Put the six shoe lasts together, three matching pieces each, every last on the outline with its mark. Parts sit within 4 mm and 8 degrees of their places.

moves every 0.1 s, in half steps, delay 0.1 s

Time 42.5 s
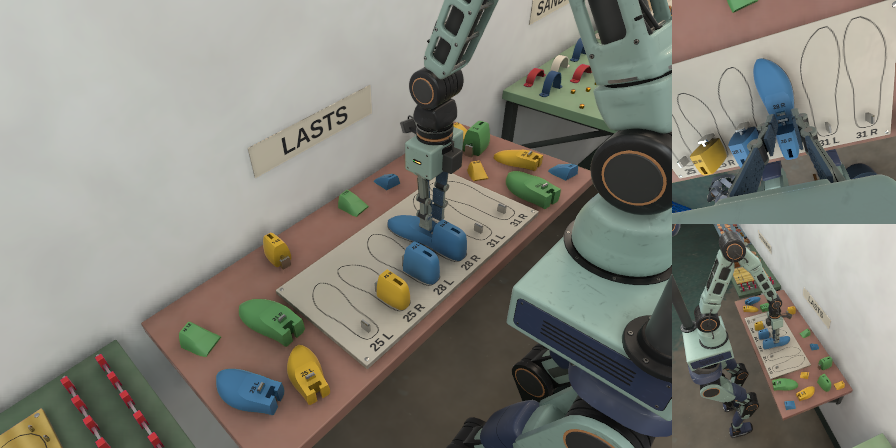C539 R531658448500600501571499570026e557512416

R535464575500476500500
R542480587500460500500
R545492597500446500500
R545498597500438500500
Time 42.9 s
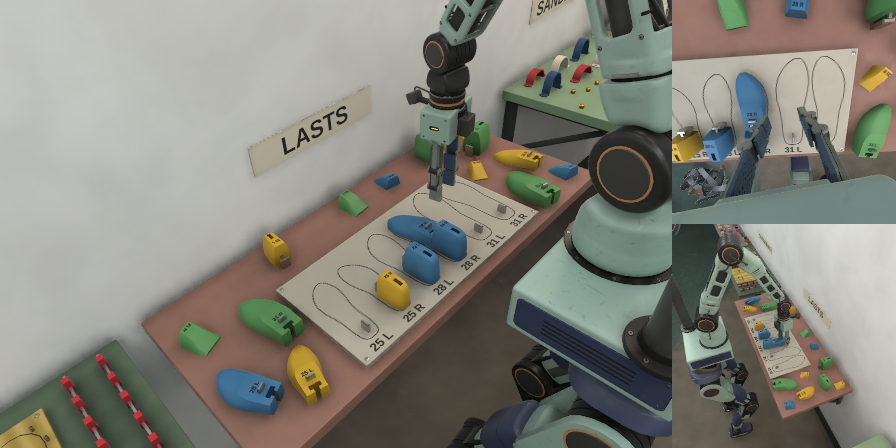C539 R540651469500600501548500588062e567511422

R547500596502436499500
R547502596502434499500
R547502596502432499500
R547504596502434499500
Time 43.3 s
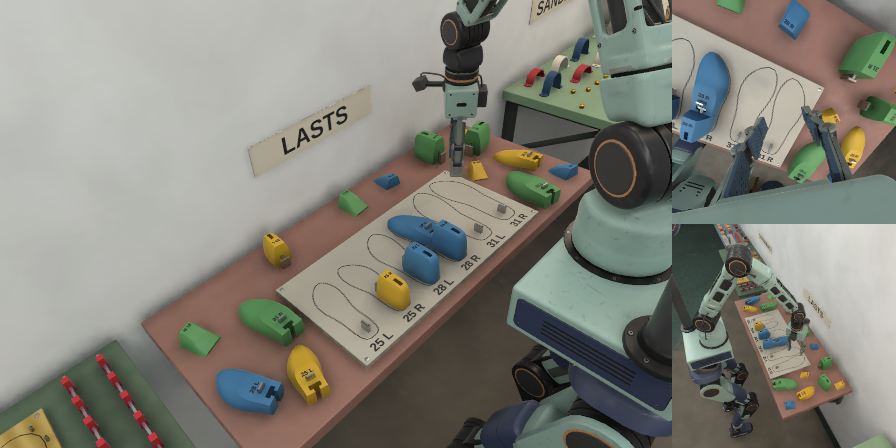C539 R550651490500600500500500600062e575517435

R547502598502434499500
R545502597502434499500
R545502597502434499500
R547504598502434499500
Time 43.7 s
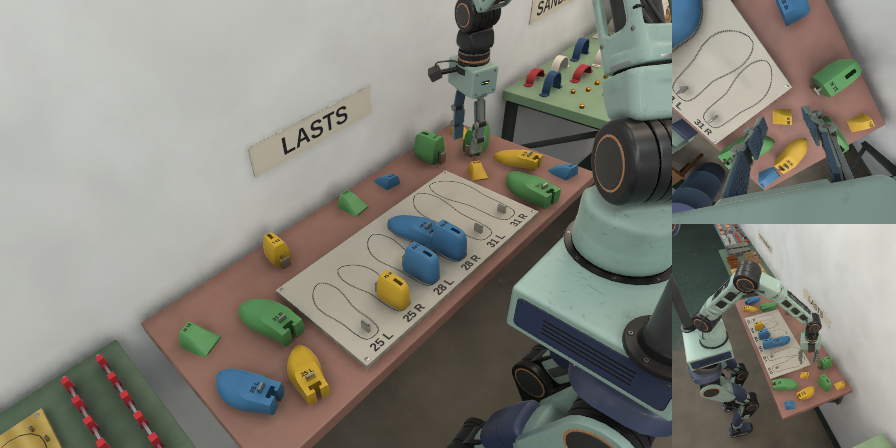C539 R559652509500600500457500590062e582523445

R546504594502444499500
R542506589502456499500
R535506575503472501500
R527508554503486501500
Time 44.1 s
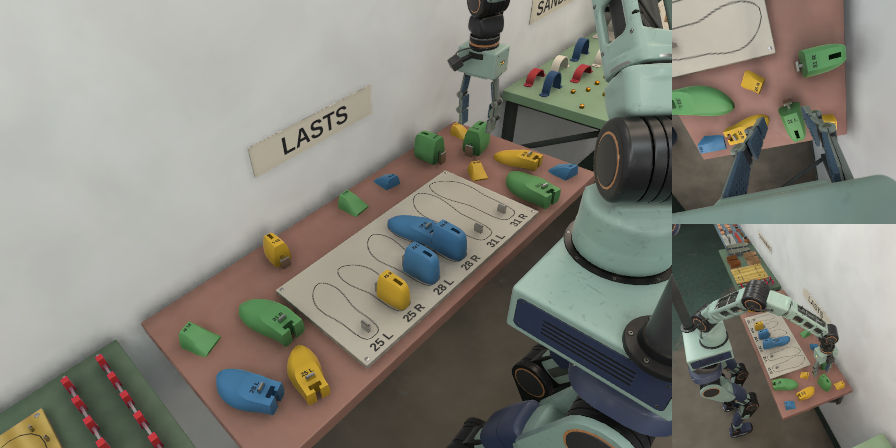C539 R570653531500600500425500566062e592539458

R515508533
R508508518
R503504508
hold
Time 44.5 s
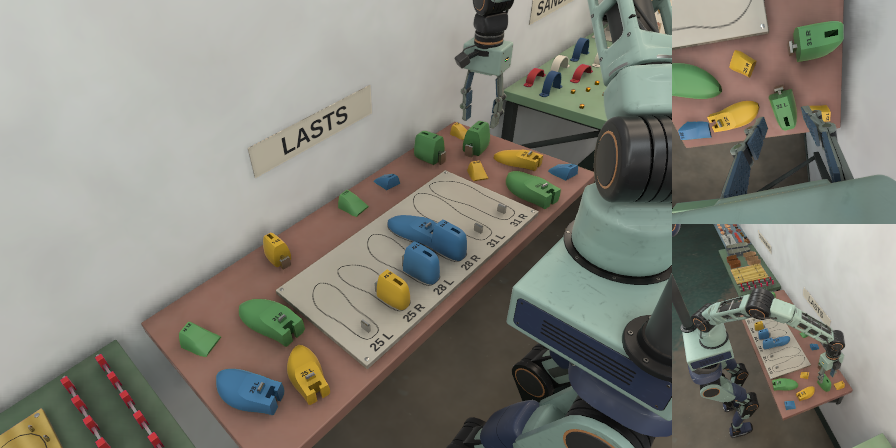C539 R572654536500600501423499564062e592543461

hold
hold
R498514501
R497532499499498498500
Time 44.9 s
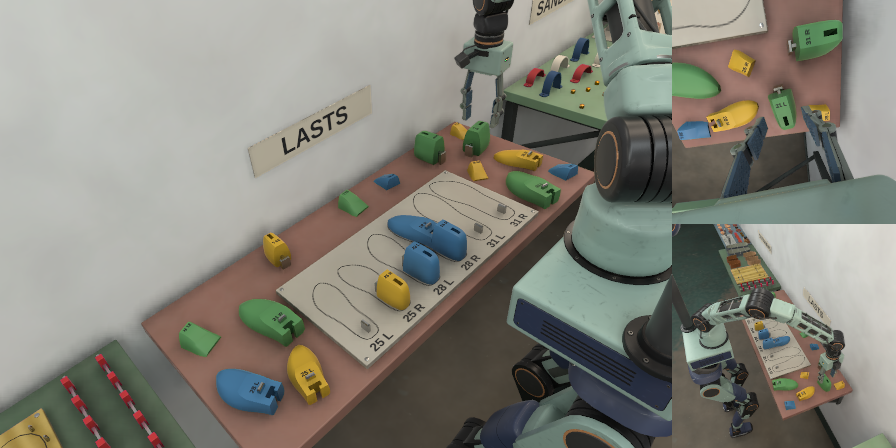C539 R572654536500600501423499564062e592542460

R497548499
R497552499500500500500
R500546500
R500534500
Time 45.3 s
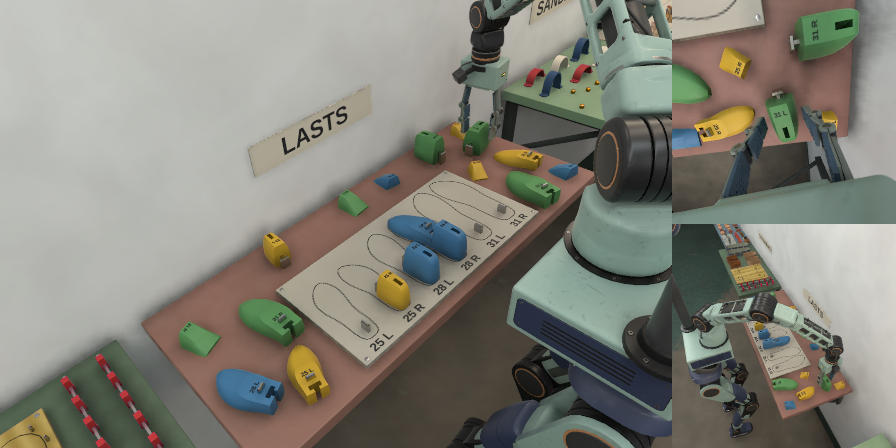C539 R572666536500600501423500564062e591548464

R500520500
R500506500500500500500
R500500500
hold
R500500500500500500472
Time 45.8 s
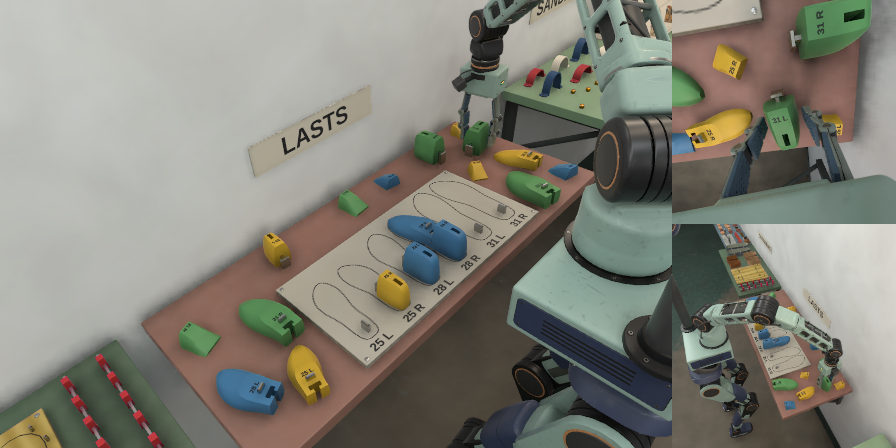C539 R572668535500600501423500564062e591550465

hold
hold
hold
hold
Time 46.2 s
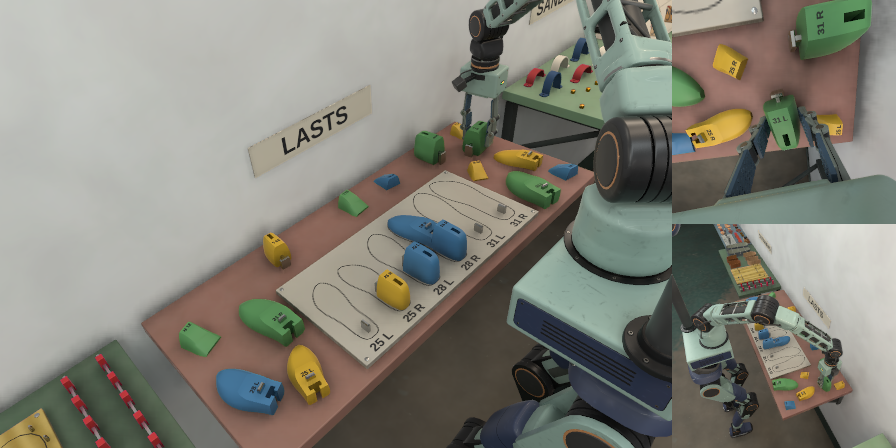C539 R572668536500600500423500564049e591550465

hold
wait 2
R499492498
R498482494
R496466480500502500500
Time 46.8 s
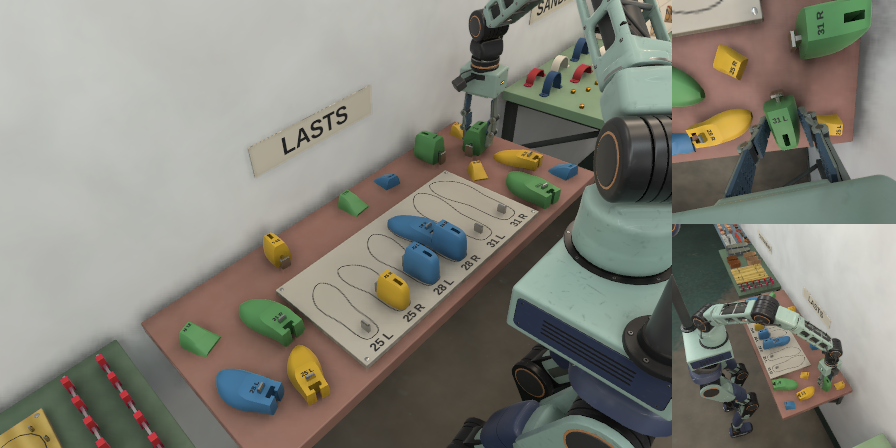C539 R571667535500600500423500564049e591548464

R491458461500508500500
R485458435500522500500
R480466414498540501500
R478476402498556501500
